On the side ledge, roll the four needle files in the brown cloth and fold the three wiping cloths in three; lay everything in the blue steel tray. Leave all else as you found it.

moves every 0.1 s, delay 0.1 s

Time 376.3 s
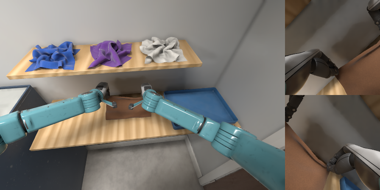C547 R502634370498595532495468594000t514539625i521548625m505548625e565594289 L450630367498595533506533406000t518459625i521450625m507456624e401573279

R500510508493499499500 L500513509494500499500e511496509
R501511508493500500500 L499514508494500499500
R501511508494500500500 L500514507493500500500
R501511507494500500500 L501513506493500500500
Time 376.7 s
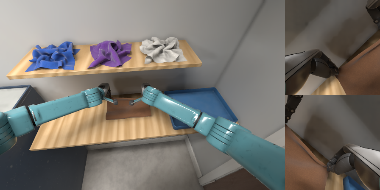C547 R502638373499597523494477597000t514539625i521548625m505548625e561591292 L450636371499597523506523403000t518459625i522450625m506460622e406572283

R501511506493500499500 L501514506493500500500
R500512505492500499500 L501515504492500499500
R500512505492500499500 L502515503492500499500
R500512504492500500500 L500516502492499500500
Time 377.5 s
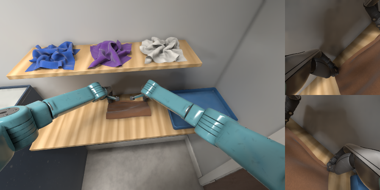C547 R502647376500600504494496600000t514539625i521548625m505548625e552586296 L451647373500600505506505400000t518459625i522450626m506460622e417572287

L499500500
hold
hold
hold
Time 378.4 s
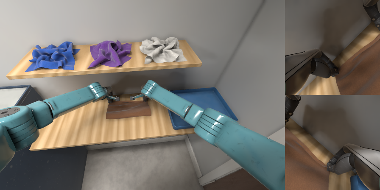C547 R502647376500600505494495600000t514539625i521548625m505548625e552586296 L451647373500600505506505400000t518458625i522450626m505460621e418572287

R500501506508500501500 L499501501506500501500
R500501506509500501500 L500501501506500500500
R500500505509500500500 L500500501506500500500
R499500504507500500500 L500500501505500500500
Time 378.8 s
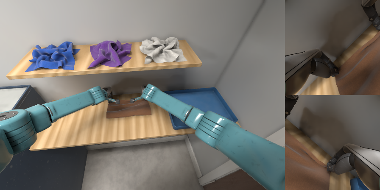C547 R502647379499599517494483598000t514539625i521548625m505548625e552588295 L451647373499599513506513401000t518459625i521450626m505461621e416574286

R499501503504500500500e501500500 L500500500503500500500
R500501502502500500500e501498502 L500500500502500500500
hold
hold
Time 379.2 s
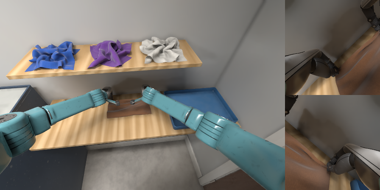C547 R502647380499598522494478597000t514539625i521548625m505548625e553588294 L451647374499598518506518402000t518459625i521450626m505461621e415576285

R500500500
hold
Rt504527488i498484492m500493495 Lt500475489i497518492m499500500
R500500499t503514494i499495497m499501498 L500500499t499488494i499506497m499491502
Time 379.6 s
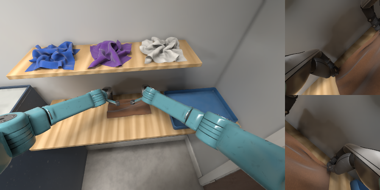C547 R502647381499597522494478597000t514539625i521548625m505548625e553588294 L451647374499598518506518402000t518459625i522450626m505461621e415576285

Rt502498498i500511501m499512500 L500500498t497505499i499492500m500483504
R501500498t502490499i500515501m500515500 Lt497513500i499487500m499478504
Rt502488500i500517500m500515500 L500500499t497513500i499490498m500483502
Ri500510499m500508500 Lt499511500i500488499m500487501
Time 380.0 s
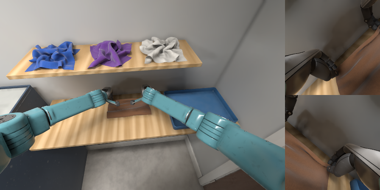C547 R502647380499597522494478597004t515538623i521556626m504558625e553588294 L451647373499598518506518402001t516462624i521445626m505446624e415576284

Rt500496501i500503500m500502501 Lt500504500i500494500m500494501
Ri500499500 Li500497501
Lt500499500
Rt500501500 Lt500499500
hold
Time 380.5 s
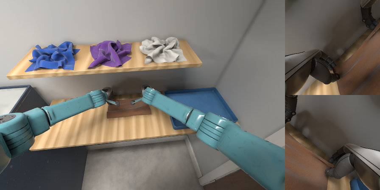C547 R502647380499597522494478597021t515528624i521565625m504565626e554589294 L451647373499598518506518402021t515471624i521435625m504435625e414576284

R500498500 L500498500
R500494499 L500494499e496495502
R500489499501500500500 L500489499501500500500e493493501
R501486498 L499486498502500500500e490494499
R501486498502498501500 L499486497503501500500e488495498
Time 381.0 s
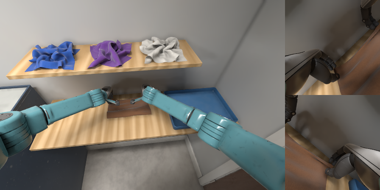C547 R502645380499597523494477597021t515529624i521565625m504565626e555589294 L451645373499598518506518402021t515471624i521435625m504435625e413574285

R502490498502494501500 L499490497503505500500
R502494497502489501500 L499494497503510499500
R503495497502486501500 L498496497502513498500
R503496497502484502500 L497497496502515498500
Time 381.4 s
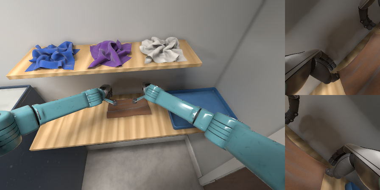C547 R502640379496597525486474596021t515529624i521565625m504565626e561589294 L450640372501597523499523403021t515471624i521435625m504435626e407572283

R504496497502483502500 L496498495503516499500
R504497496502482502500 L496498495503516499500
R504497496501482502500 L496498495503516498500
R505497495501483502500 L495498495502516498500
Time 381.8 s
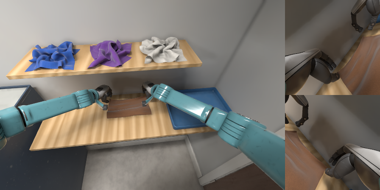C547 R503639377487596526464471589021t515529624i521565625m504565626e571587294 L449639370508596526477527406021t515471624i521435625m504435625e401570281

R505497495502483502500 L495499494502516498500
R505498494502482502500 L495498495503516498500
R505498495501482502500 L493499494503515498500
R504498494501484502500 L493499494502514498500
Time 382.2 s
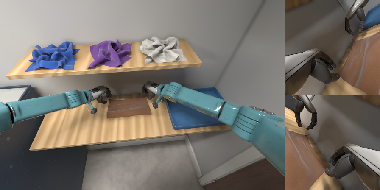C547 R505638375479595525443468576021t515529624i521565625m504565626e579581297 L448638368517595527457531415021t515471624i521435625m504435625e398564281

R503499495501488502500 L495499495501510499500
R503499497501492502500 L497499497501507499500
R500500497500494501500e487460520 L497500497501507499500
R502500497500494501500e479456520 L497500497501507500500
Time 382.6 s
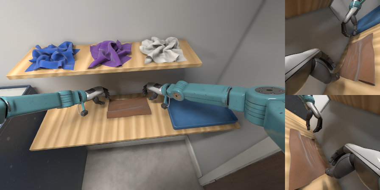C547 R506637373472593522432465564021t515529624i521565625m504565626e581567303 L446638366522594526446534423021t515471624i521435625m504435625e398559283

R508499498501492500500e477461516 L496499496501508500500
R513498498502488500500e483475510 L494500494502512499500
R510499494501484501500e488490505 L493500492502515498500
R509501492501482501500e492500502 L492500492502516498500
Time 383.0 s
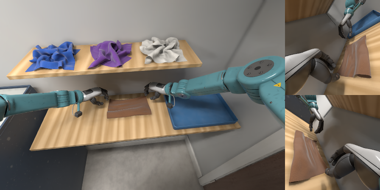C547 R508636372468592521425462553021t515529624i521565625m504565626e574552310 L444638364527593525436537433021t515471624i521435625m504435625e399558284

R508500491501482501500e495505500 L491499492503515498500e505508500
R508501491501483501500e497509499 L491500490503515499500e505513499
R508501492501485501500e498511498 L491500491502514499500e506514499
R506501494501488501500 L493500494501511499500
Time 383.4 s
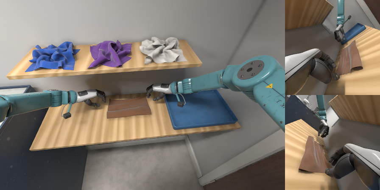C547 R512636369462591514414459532021t515529624i521565625m504565626e571554310 L441637360535591522423541451021t515471624i521435625m504435625e401561284

R504501496501493501500 L496501496501506499500
hold
L500500499500501500500
hold
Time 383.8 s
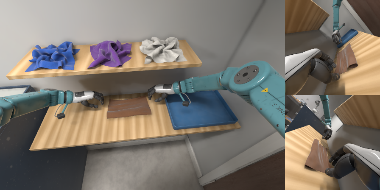C547 R513636366459591510412458521021t515529624i521565625m504565626e571556310 L439637358538590519419543460021t515471624i521435625m504435625e403564284

hold
hold
R499500500499503499500t500497500i500503500m500504500 L501500501499496501500t500503500i500497500m500497500
R497500500498507498500 L504500501498492502500
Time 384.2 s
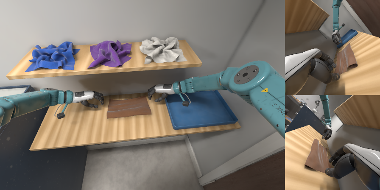C547 R513636367459591510412458521021t515529624i521565625m504565626e571556310 L439637358538591519419543460021t515471624i521435625m504435625e403564285

R496500500498512496500e516490499 L506500501497488503500i500497500
R495501499497515495500e520492497 L507500500496486504500
R495500499497516495500e519496496 L508499500496484504500
R495500499497516495500 L508499501496484504500
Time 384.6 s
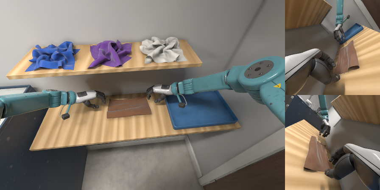C547 R512637366464593512414462534027t515526624i521567625m504568626e576553309 L441637358532592520423538448027t515474624i521433625m504432626e397558283

R495501499497516495500 L508500501496484504500
R495502499497515495500 L508501501496484505500
R495502499497515495500 L508501501496484505500
R494502499497516495500 L508501501496484504500
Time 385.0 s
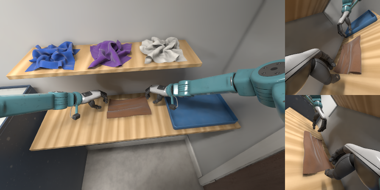C547 R510637366476596515423472557027t515526624i521568625m504568626e582554307 L444638359520596521437529428027t515474624i521432625m504432626e394555282

R496502500497516495500 L507501501496484504500
R497502500496516495500e500524491 L507501500495485504500
R496502499496516496500 L508501499494485503500
R495502496495516497500 L508501498494485502500
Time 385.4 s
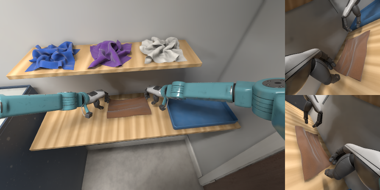C547 R509638366487598514436480574027t515526624i521568625m504568626e584564303 L447638359510598518454520413027t515474624i521432625m504432626e395554283

R495502494494516497500 L508502496494484501500
R494503492494515497500 L508503495494484501500
R495504492494515497500 L509503494493485501500e511499508
R496504491494515497500 L509503493493485502500e513498509
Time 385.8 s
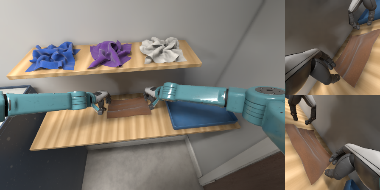C547 R507639364493599509452489587027t515526624i521568625m504568626e580569303 L449639357505599511473512405027t515474624i521432625m504432626e398555285

R497504492494515497500 L507503493493485502500e513500508
R496504493494515497500 L506503494494485501500e513501507
R497504495494516497500 L504504496494484501500
R498504496494515497500 L503505498494485502500
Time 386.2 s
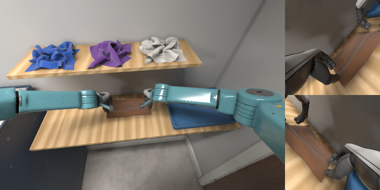C547 R506641360499600500475500597027t515526624i521568625m504568626e575571303 L453641354502600501497501400027t515474624i521432625m504432626e403555288

R500506498496509498500 L502506499496491501500
R500508499 L500507500
R500509499 L499508499
R500510499 L500510499
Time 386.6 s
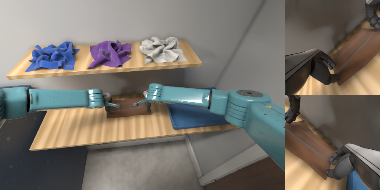C547 R505643358501600494489506599027t515526624i521568625m504568626e570573304 L453643353501600495512495401027t515474624i521432625m504432626e408556290

R500511500e497502500 L500511500
R500511500e497502500 L500511500
R500508500e497502499 L500509500
R500506500 L500507500
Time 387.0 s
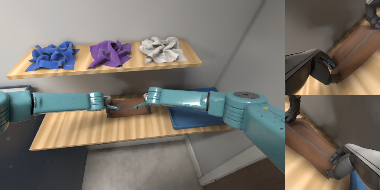C547 R505647358501600494489506599027t515526624i521568625m504568626e569574303 L453647353501600495511495401027t515474624i521432625m504432626e409559289

R500503500
R500502500
Ri500501500 L500501500t500501500
hold
R500502499500500500500t500504500i500498500m500497500 Lt500497500i500503500m500503500
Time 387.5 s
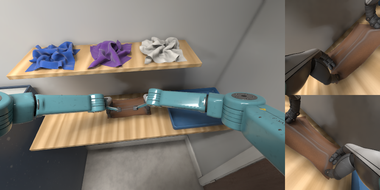C547 R505649359501600495489505599027t515526624i521567625m504568625e568575303 L453649353501600495511495401027t515474624i521432625m504432625e409561289

R500501499502500500500t500505500i500496500m500495500 L500501500501500500500t500496500i500505500m500505500
R500501499503500500500t500505500 L500501500503500500500i500505500m500505500
Rt500505500i500496500m500495500 L500500500t500496500i500505500m500505500
Rt500504500i500496500m500495500 Lt500496500i500505500m500505500
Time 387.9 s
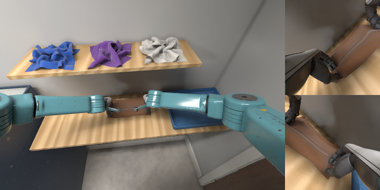C547 R505649358501600498489502599018t515531624i521564625m504563625e569575303 L454649353501600498511498401019t515471624i521437625m504437625e409561289

Rt500504500i500496500m500495500 Li500505500m500505500
Rt500504500i500496500m500495500 Lt500496500i500506500m500506500
Rt500505500i500496500m500495500 Lt500496500i500506500m500506500
Rt500505500i500495500m500495500 Lt500495500i500506500m500506500
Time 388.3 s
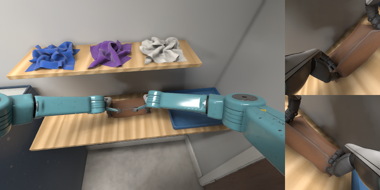C547 R505649358501600498489502599009t515535625i521560625m504558625e569575303 L454649353501600498511498401010t515467624i521442626m504443626e409561289

Rt500505500i500495500m500495500 Lt500495500i500507500m500506500
Rt500505500i500495500m500495500 Lt500494500i500507499m500506500
Rt499506500i500494500m500495500 Lt500493499i500508498m500507499
Rt499507500i500494500m500494500 Lt499492499
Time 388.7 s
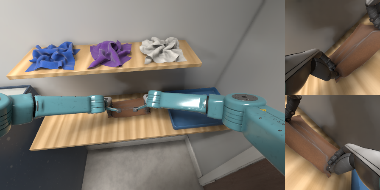C547 R505649358501600498489502599000t516539625i521555626m504552626e569575303 L454649353501600498511498401002t516465625i521447626m504448627e409561289

Rt500508499i500493499 Lt500487496i499510497m500505497
Rt500508497m500496498 Lt502477491i498516493m501508495
Rt501521493i498486495m501491496 Lt503469486i497521490m501512493
Rt502531488i497480492m501488494
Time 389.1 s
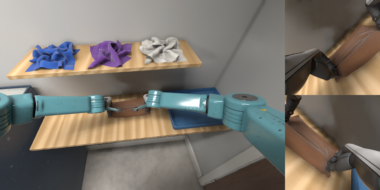C547 R505649359501600498489502599000t516539626i522552626m503550627e569575303 L454649353501600498511498401000t515465625i522451625m505450626e409561289

Rt503533486i498480490m502487493 Lm500511494
Rt504530487m502491495
Ri497482491
Rm502494496
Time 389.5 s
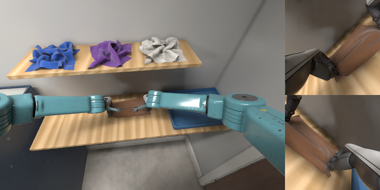C547 R505649358501600498489502599000t513545625i521549625m503544624e569575303 L454649353501600498511498401000t516464625i522449626m504450626e409561289

hold
hold
hold
R501499500502500501500 L500501499502500501500
R501497499503500501500 L500499498503500501500
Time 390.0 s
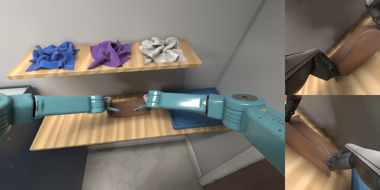C547 R505649358501600498489502599000t513548624i522550626m503545624e569575303 L454649353501600498511498401000t516464625i522449626m504450626e409561289

R500495498505500500500 L500496497505500501500
R500493497506500500500 L500493497506500501500
R500492497507500501500 L500492497507500501500
R500492497507500501500 L501492497507500500500
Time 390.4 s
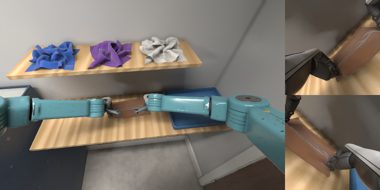C547 R505647357500600505489495599000t513548624i522550626m503544624e571576302 L454646352499600506511506401000t516464625i522449626m504450626e407561288

R500492497507500501500 L500492497506500500500
R500493497506500501500 L500492497506500501500e496498499
R500494497505500500500 L501494497505500501500
R500496498503500500500t502496501i499500500m501506502 L501496498504500500500
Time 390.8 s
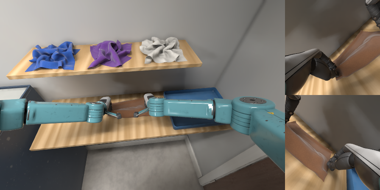C547 R505643357498599515489485598000t513548624i522550626m503544624e575577301 L454643351498599515511515402000t516464625i522449626m504450626e404561286

Rt502495500m501506501
R500499500501500500500t501495500i500499500m500506502
Ri500498500
R500500500t500498499i500497499m499504502
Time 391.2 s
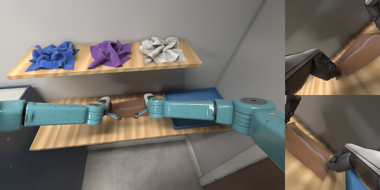C547 R505642356499598517489483598000t515545624i522553627m504547624e575577300 L454642351498598518511518402000t516464625i522449626m504450626e403561286

Rt500500499
Rt500502499i500498499
Rt501504499i500498499m500500499
hold
Rm500499500
Rm500499500
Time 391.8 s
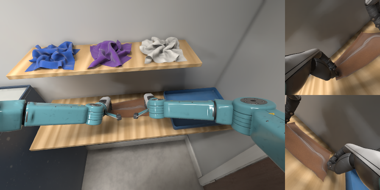C547 R505642356499598518489482598000t514543624i522551626m503550625e575577300 L454642351498598518511518402000t516464625i522449626m504450626e403561286

hold
hold
hold
hold
hold
Rt501502499
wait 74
R499501500498500500500t500502499i500499500 L500501501499500500500
R499501500496500499500t500491501i501508502m500509501 L499502501
R499500501494500497500t500474501i501525502m499525502 L499503501498500500500
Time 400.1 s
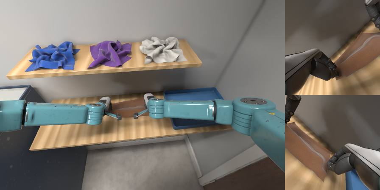C547 R505642356499599516489484598000t514543623i523551626m503550625e575577300 L454643351498599517511517402000t516464625i522449626m504450626e404561286

R498500501493500497500t500466501i501532501m499531502 L500504501497500500500
R497500500493500497500t500471499i500524499m501527499e491492506 L500504502497500500500
R498501500493500497500t501484499i498516498 L500504502497500500500
R498500500494500497500 L500504501497500500500
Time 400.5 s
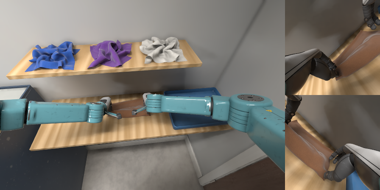C547 R505643356502600507489493599051t514513625i524580627m503579627e572575302 L454644351498599514511514402000t516464625i522449626m504450626e405561287

R499500500496500498500 L500503501
R500500500498500499500i499501499m500501500
Ri499499499
Rt500501501
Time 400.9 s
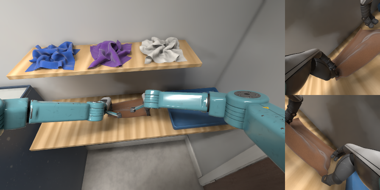C547 R504643356506600501488500599064t515507624i522587626m504585625e570573303 L454645352498599511511511401000t516464625i522449626m504450626e405561287

hold
L500500500
hold
R500500500
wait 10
R500502500
R500505500
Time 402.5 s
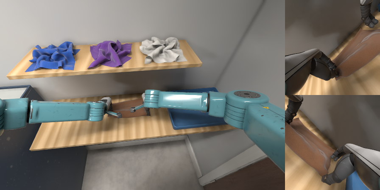C547 R504643356506600501488500599063t515508625i521586625m504586625e570573303 L454645352498599511511511401000t516464625i522449626m504450626e405561287

R500508500
R499509500
R499510500
R500510500
